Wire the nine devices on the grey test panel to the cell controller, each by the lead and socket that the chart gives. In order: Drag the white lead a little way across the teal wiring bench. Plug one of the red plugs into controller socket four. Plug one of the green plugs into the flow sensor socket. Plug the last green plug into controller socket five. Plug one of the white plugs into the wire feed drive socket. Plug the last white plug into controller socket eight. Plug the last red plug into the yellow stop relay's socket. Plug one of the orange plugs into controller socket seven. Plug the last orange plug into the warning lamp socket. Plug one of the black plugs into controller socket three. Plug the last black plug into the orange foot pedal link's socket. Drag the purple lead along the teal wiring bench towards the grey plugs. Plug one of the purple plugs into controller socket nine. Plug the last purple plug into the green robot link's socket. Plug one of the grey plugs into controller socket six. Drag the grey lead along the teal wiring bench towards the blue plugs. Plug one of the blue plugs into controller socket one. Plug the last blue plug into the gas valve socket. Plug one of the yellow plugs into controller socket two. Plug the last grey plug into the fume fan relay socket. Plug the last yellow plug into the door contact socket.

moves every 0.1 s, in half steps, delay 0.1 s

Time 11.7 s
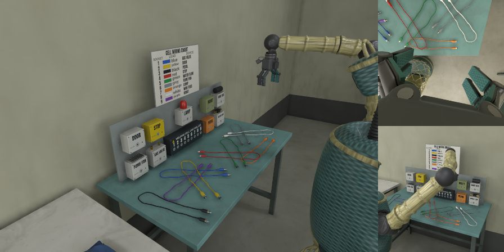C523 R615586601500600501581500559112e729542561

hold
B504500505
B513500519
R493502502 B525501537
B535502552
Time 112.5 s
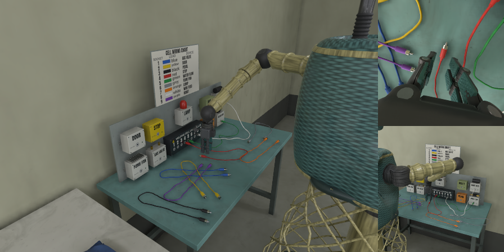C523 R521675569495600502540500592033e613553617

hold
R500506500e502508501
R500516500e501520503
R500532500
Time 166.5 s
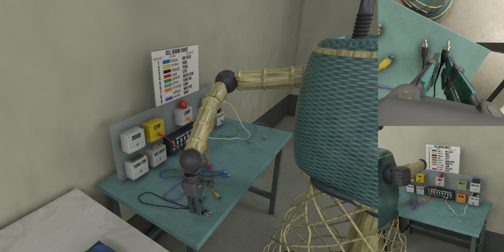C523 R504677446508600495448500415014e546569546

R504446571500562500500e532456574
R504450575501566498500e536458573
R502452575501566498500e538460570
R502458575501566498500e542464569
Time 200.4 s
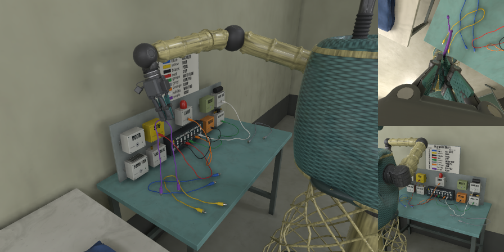C523 R478580462527596488539500592004e553519549

hold
hold
hold
hold
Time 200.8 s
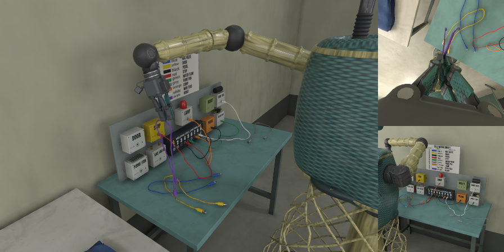C523 R478580462527596488539500592004e553519549

hold
hold
hold
hold
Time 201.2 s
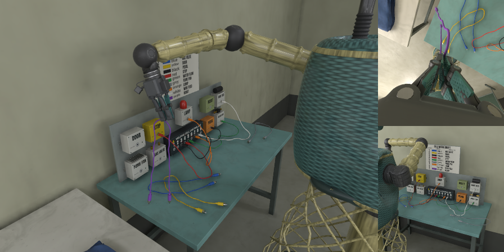C523 R478580462527596488539500592004e553519549

hold
hold
R506498502
R511498506
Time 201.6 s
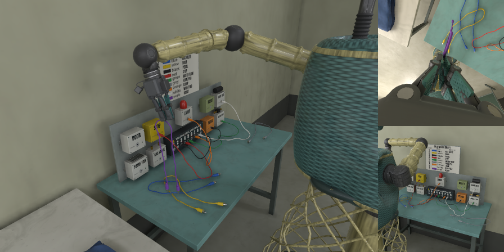C523 R478580462527596488539500592004e553519549

R518498515
R527500522500498500500
R535498527e521496539
R541498529500496500500e522498541
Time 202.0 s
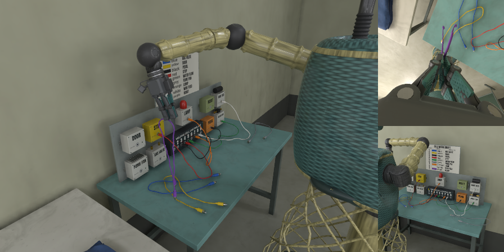C523 R482580465527596489538500592004e556517553

R546498532e527494545
R549498536501496498500e531492546
R559498543501496498500e538490555
R568496548501496498500e548490565
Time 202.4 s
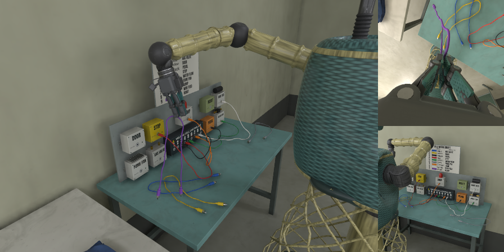C523 R492580472527596489536500593004e562516563

R576496555500494500500e553490568
R580496558501494498500e559492570
R581496559501494498500e562492567
R580498556501494498500e564496566
